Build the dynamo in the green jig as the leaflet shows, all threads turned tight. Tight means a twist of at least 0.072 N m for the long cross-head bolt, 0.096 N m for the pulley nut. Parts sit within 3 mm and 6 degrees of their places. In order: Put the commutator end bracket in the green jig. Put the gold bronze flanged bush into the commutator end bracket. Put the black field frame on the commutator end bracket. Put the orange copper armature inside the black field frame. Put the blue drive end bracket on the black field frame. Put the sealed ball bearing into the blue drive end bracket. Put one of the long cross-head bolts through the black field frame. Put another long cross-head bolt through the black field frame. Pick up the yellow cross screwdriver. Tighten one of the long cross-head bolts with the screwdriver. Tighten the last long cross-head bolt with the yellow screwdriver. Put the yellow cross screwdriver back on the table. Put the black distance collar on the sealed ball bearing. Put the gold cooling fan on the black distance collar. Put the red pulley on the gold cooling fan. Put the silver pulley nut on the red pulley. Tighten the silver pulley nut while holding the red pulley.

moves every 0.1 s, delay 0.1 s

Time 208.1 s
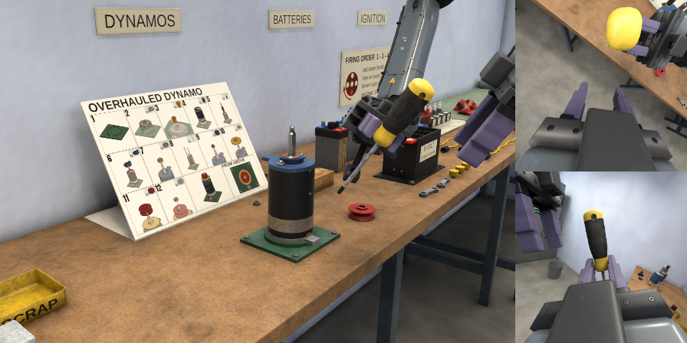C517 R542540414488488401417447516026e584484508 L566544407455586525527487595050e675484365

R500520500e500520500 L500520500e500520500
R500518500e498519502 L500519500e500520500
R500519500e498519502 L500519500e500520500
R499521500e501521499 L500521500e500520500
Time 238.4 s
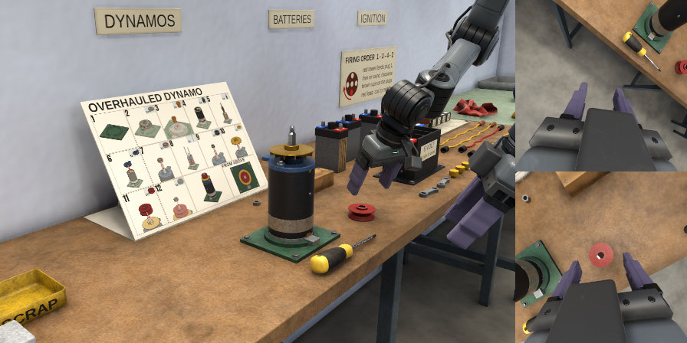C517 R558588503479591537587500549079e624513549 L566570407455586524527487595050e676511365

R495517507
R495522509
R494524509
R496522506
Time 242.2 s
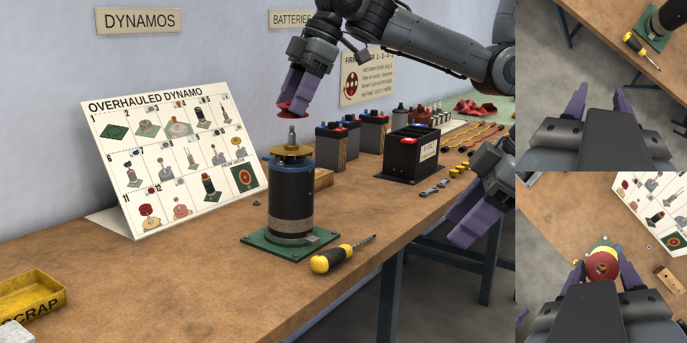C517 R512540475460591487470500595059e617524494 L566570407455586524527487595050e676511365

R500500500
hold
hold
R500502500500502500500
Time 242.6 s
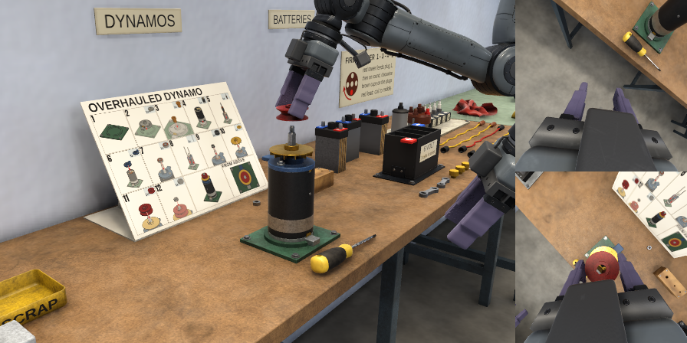C517 R512541475460591487470500595059e617524494 L566570407455586524527487595050e676511365

R500505501501505500500
R500508501501506500500
R499510501500505500500
R500512500499503500500
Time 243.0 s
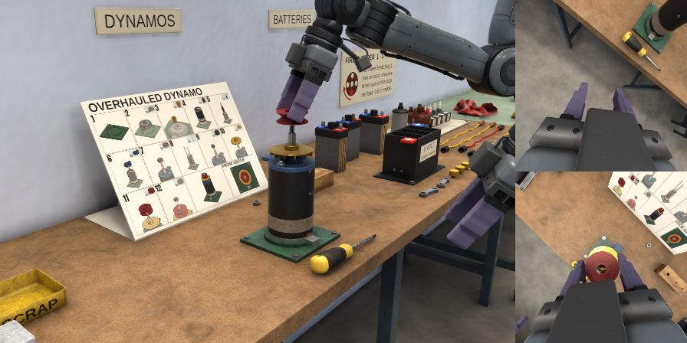C517 R512544476459591490476499597059e617525500 L567570407455586525527487595050e676511365

R500513500
R500513500500498500500
R500511500500496500500
R500510499500496501500
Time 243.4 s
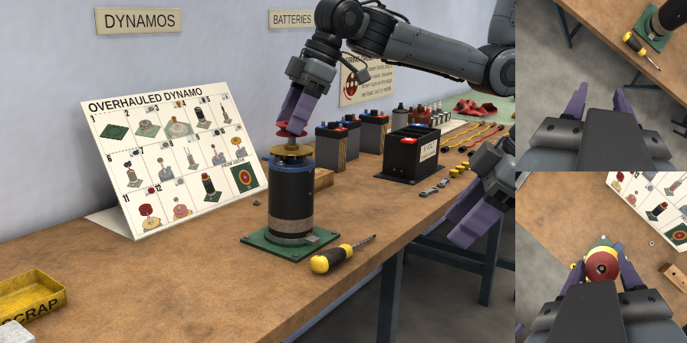C517 R512549476459591490477500597059e618525502 L567570407455586525527487595050e676511365

R501509500500495500500
R500506500500496500500
R500503499500497500500
R500501501
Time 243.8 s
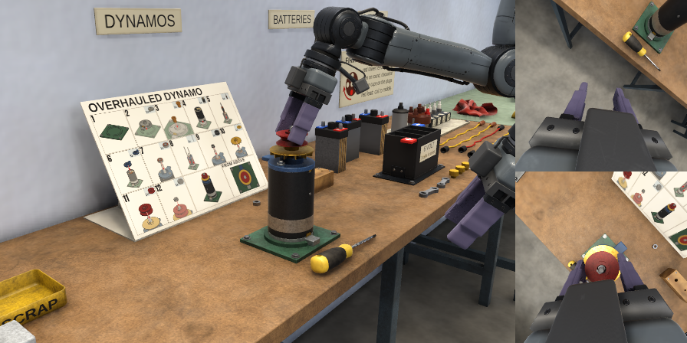C517 R512554475460591487471500596059e620525500 L567570407455586524527487595050e676511365

hold
hold
R500501500500500500515
hold
hold
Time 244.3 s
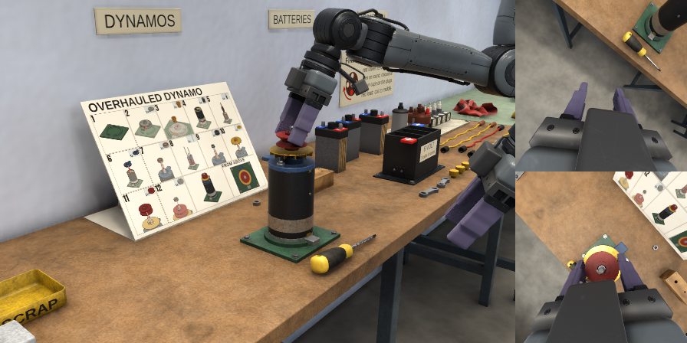C517 R512554475460591487469500595059e620525499 L567570407455586524527487595050e676511365

hold
hold
hold
R500495500
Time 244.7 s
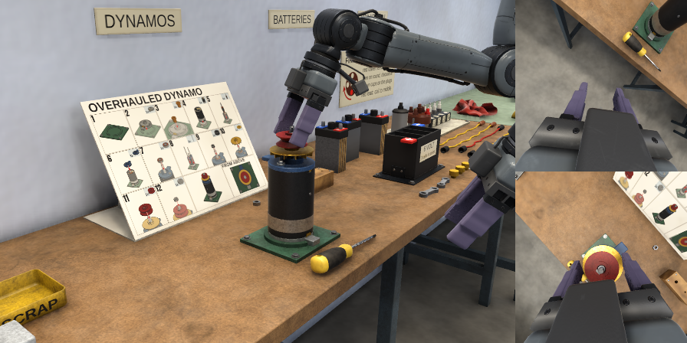C517 R512554475460591487469500595074e620525499 L566570407455586524527487595050e676511365

R500486500
R498478504500502500460
R496473510500504500500
R492472522500508500500
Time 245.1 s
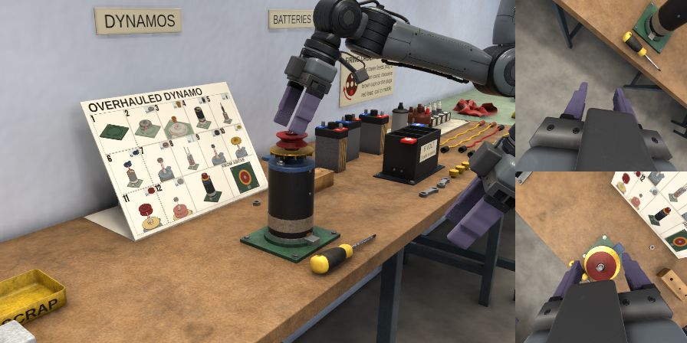C517 R511546478459591488472500596070e618525497 L566570407455586524527487595050e676511365

R488474535500513500500
R486481543500517500500
R485493545500518500500
R486508544501517500500
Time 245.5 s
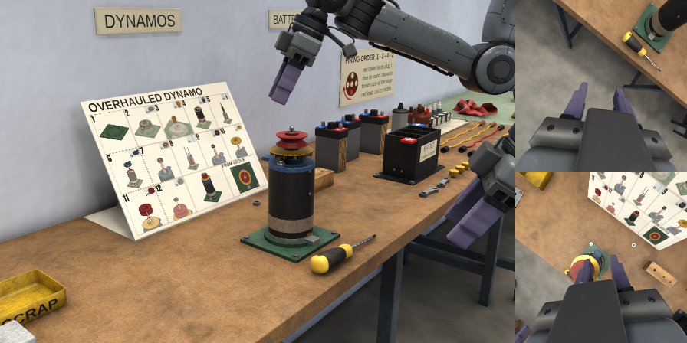C517 R505538495458591497495501600034e611524502 L566570407455586525527487595050e676511365

R487523541501516500500
R489534536500514500500
R491541530500512500500
R492544527500510500500
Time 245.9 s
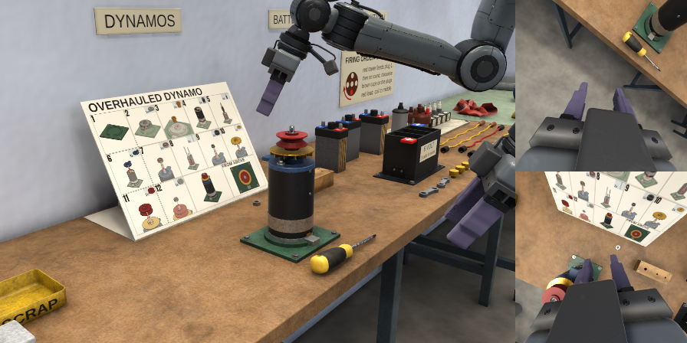C517 R500551511459591507517500599034e610523512 L566570407455586525527487595050e676511365

R492545525500509500500e500497519
R493545523500509501500
R493546522500509501500
R495546518500507500500
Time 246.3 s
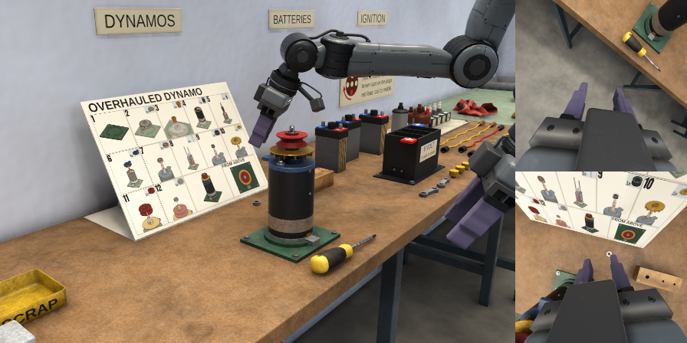C517 R496572522460591513531500595034e609522519 L566570407455586525527487595050e676511365

R496544512500505500500
R497538507
R499528503500501500500
R500518500
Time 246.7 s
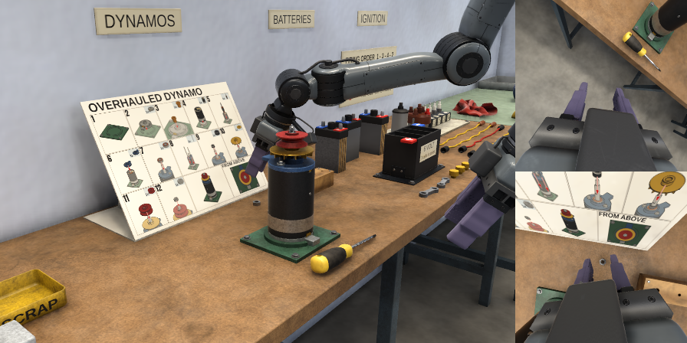C517 R495587526461591515535500594034e606521520 L566570407455586524527487595050e676511365

R500510499
R500505499
R500502500
hold
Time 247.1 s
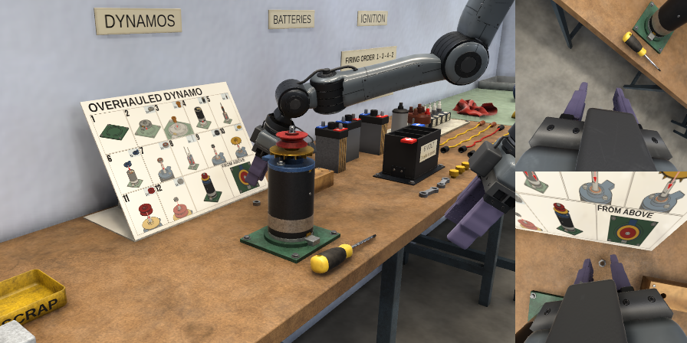C517 R495591525461591515536500593034e605520519 L566570407455586524527487595050e676511365

hold
R500508499
R499516499
R498520499
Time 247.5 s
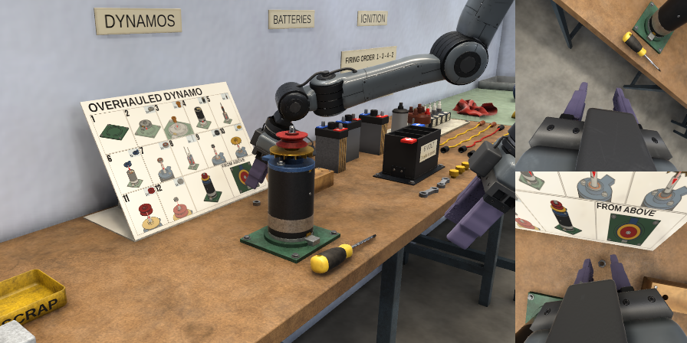C517 R495595525461591515536500593034e604520519 L566570407455586524527487595050e676511365

R498520499
R499517499
R500512500500500500466
R500508500
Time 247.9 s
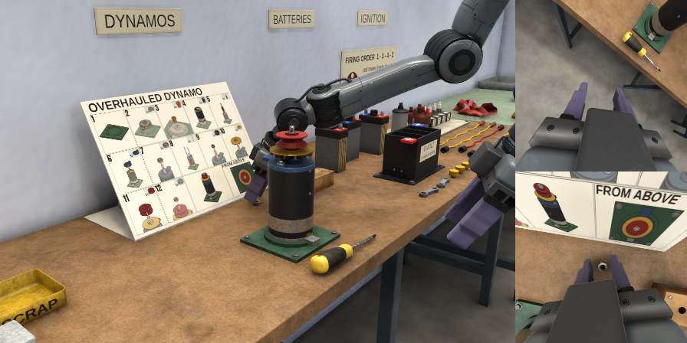C517 R494602525461591515535500594034e601519518 L566570407455586524527487595050e676511365

R500506500
hold
hold
hold
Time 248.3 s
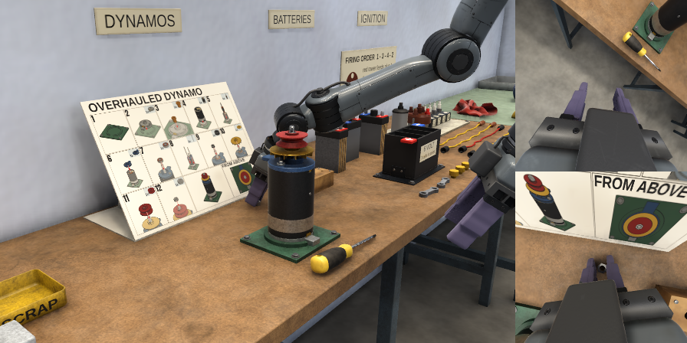C517 R494604525461591515535500593016e600519517 L566570407455586524527487595050e676511365

hold
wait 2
R500489500
R501477498
R503466492500497500500
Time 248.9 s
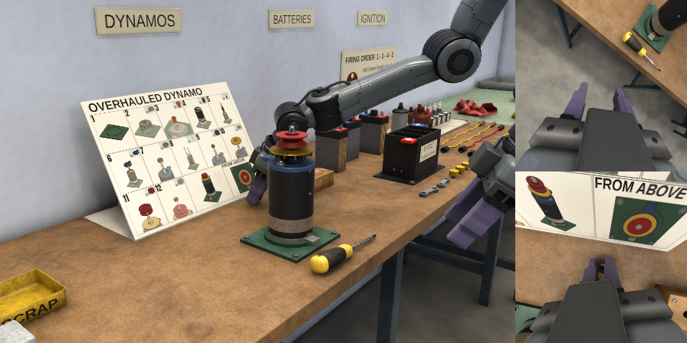C517 R494602525461591515535500593016e600519518 L566570407455586524527487595050e676511365

R505459486500494500500
R506455481500493500500
R507454478500493500500
R507454476500492500500
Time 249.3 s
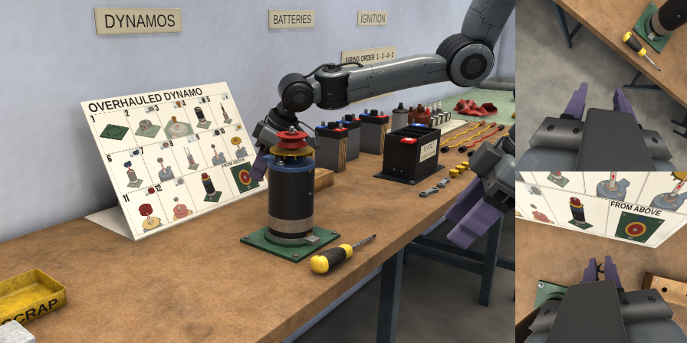C517 R497582518459591511528500596016e610522518 L567570407455586525527487595050e676511365

R507454477500492500500
R508455476500491500500
R508457473500490500500
R510459470500490499500
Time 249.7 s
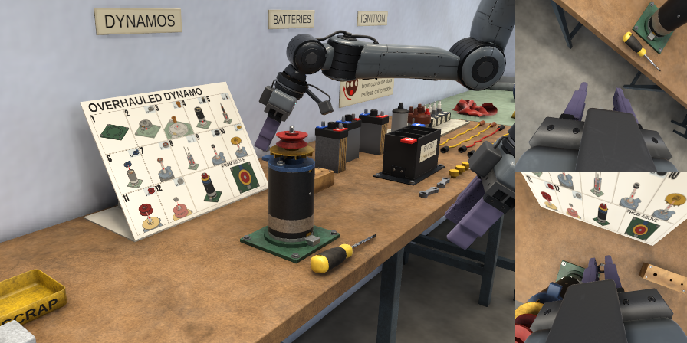C517 R500564509458590507517500599016e613523516 L566570407455586525527487595050e676511365

R511461468500489499500
R512466464500487500500
R513471459500486500500
R514479457500486500500
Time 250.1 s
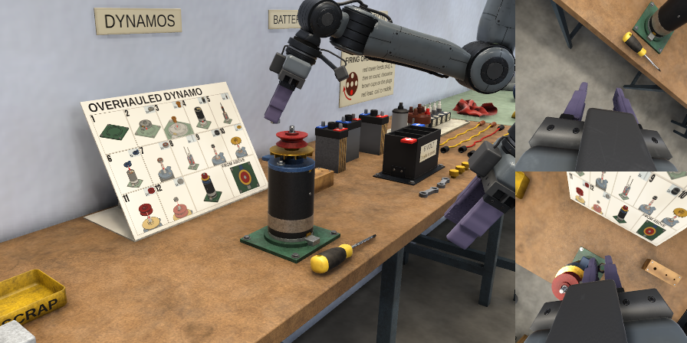C517 R506545493458591499497500600016e614524505 L566570407455586524527487595050e676511365

R513486460500486500500
R510494469500489499500
R507500479500493499500
R503504490500496500500
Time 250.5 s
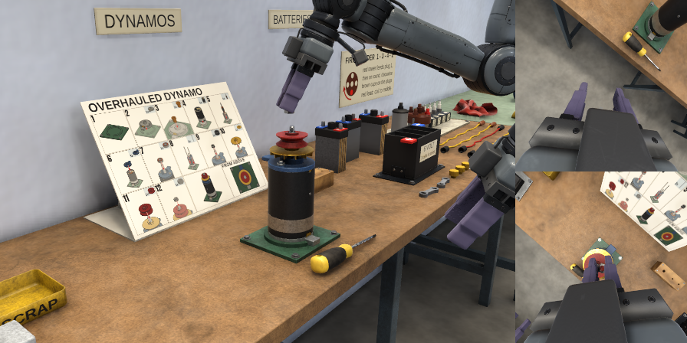C517 R511540477459591491479500598016e616524499 L567570407455586524527487595050e676511365

R501506497
hold
R500501500
hold
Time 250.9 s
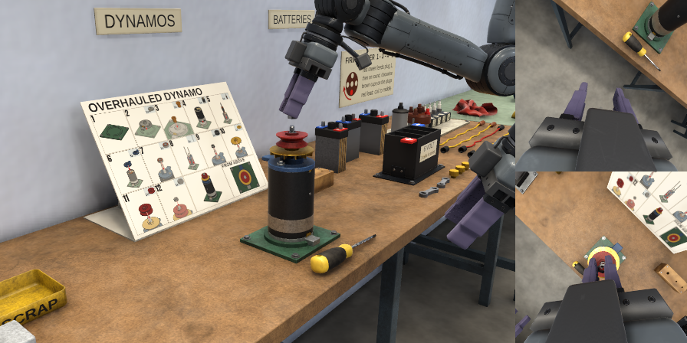C517 R512542476459591490476500597016e616524499 L567570407455586524527487595050e676511365

hold
R500507500
R500513500
R501512500499500500500
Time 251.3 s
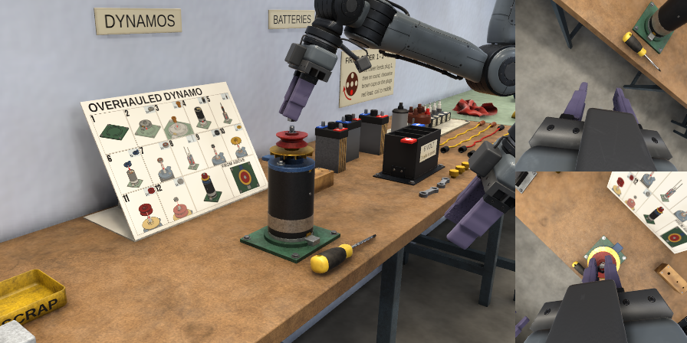C517 R512545476459591490476499597016e617525500 L566570407455586524527487595050e676511365

R501508500
hold
hold
R501500500
R501495500
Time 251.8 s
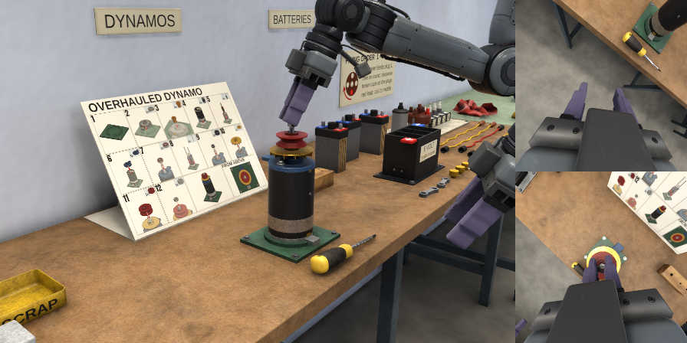C517 R512546476459590490476500597016e618525500 L566570407455586525527487595050e676511365

R500493500
R499493500
hold
hold
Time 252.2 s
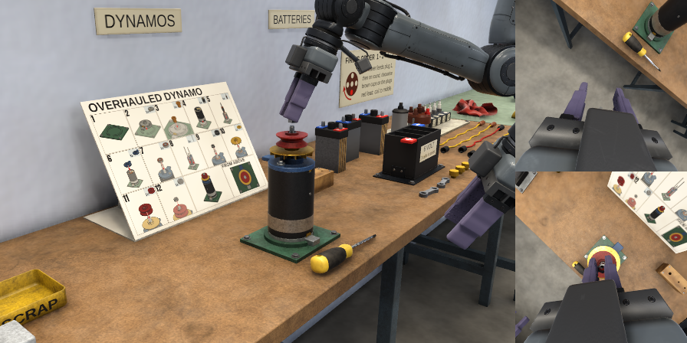C517 R512543476459591490476500597016e617524498 L566570407455586525527487595050e676511365

hold
R500505500501500500500
R500510500
R500509501
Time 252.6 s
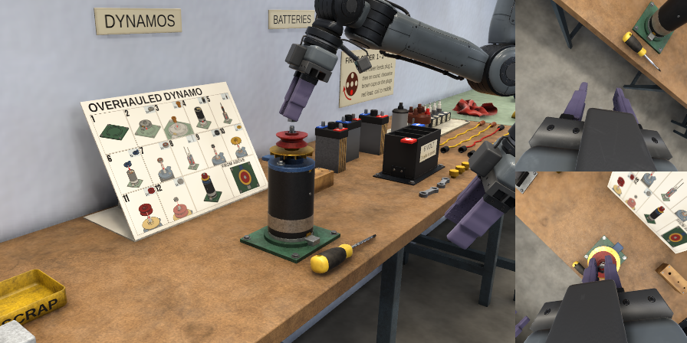C517 R512544475459591490476500597016e617525499 L566570407455586524527487595050e676511365

R501506500
R501504500
hold
R500500500
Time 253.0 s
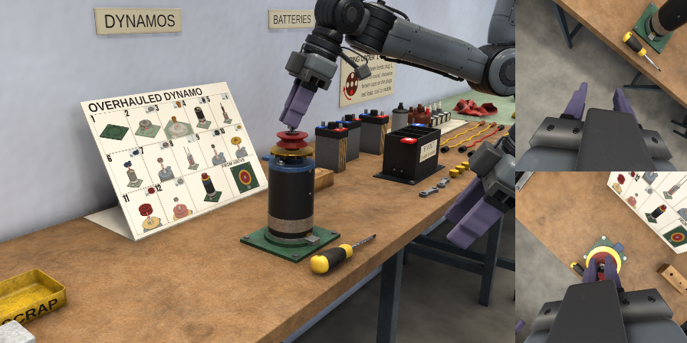C517 R512547476459591490476500597016e618525501 L566570407455586524527487595050e676511365

hold
R501500500500500499511
hold
R500500500500500500500
hold
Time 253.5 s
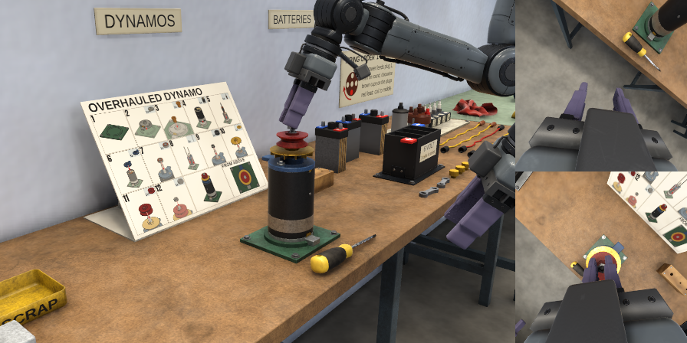C517 R512547476460591490476500597016e618525501 L566570407455586524527487595050e676511365

hold
hold
hold
hold
R500498500 L500498500
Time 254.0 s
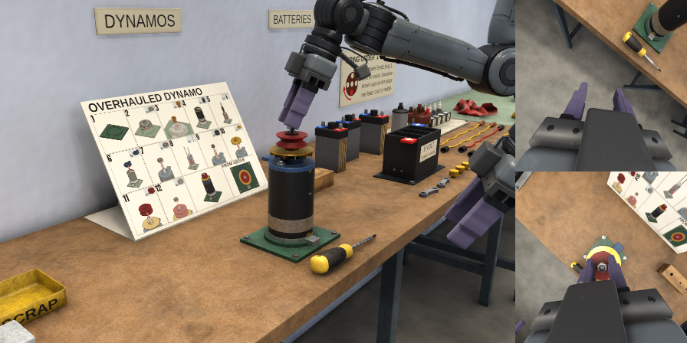C517 R512547476459591490476500597027e618525501 L566570407455586524527487595050e676511365

R500493500e500493499 L500493500e500493500
R500486500e500485500 L500486500e500485500
R500479500e500480499 L500479500e500480500
R500475500e499479497 L500475500e500480500
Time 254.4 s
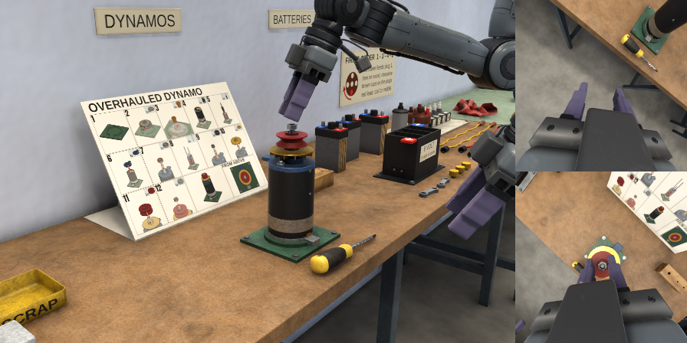C517 R512541476459591490476500597027e617519500 L566564407455586525527487595050e676506365

R500475500e499479497 L500475500e500480500
R500479500e500480500 L500479500e500480501
R500481500e500480501 L500481500e500480500
R500481500e500480500 L500481500e500480500
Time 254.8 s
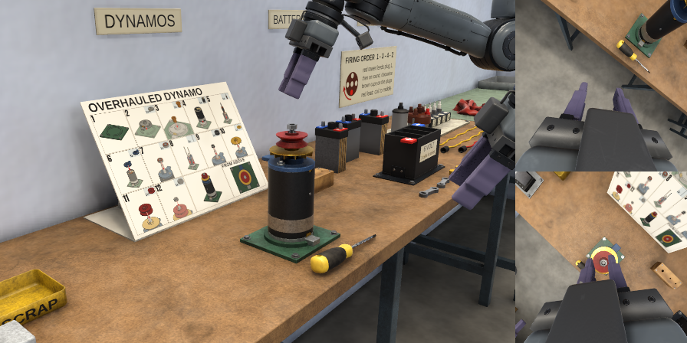C517 R512531475459591490476500597027e617510500 L567554407455586524527487595050e676497365

R500480500e500480500 L499480500e500480500
R500480500e500480500 L500480500e500480500
R500481500e500480500 L500480500e500480500
R500484500e501480502 L500484500e500480500
